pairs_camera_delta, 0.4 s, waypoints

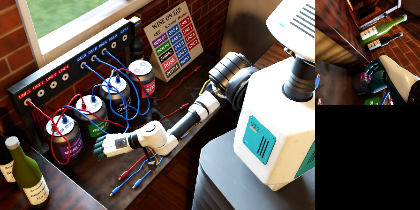R -193 186 1239, -51 37 78, -83 2 -55, 23, tips 16 28 124, 21 65 125, 4 65 125, -12 66 122, -28 68 109. Base. Camera 1187, 1 -69 -72

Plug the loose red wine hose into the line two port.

position x=+36 y=+4 z=+35 rotation rx=-13.6 ry=+19.7 rz=+9.8 grip=-1 thumb thumb_x=+0 thumb_y=+0 thumb_z=+0 index index_x=+0 index_y=+0 index_z=+0 middle middle_x=+1 middle_y=+1 middle_z=+0 ring ring_x=+1 ring_y=+0 ring_z=-1 little little_x=+0 little_y=+0 little_z=+0 | base forward=+0 left=+0 turn_left=+0.0
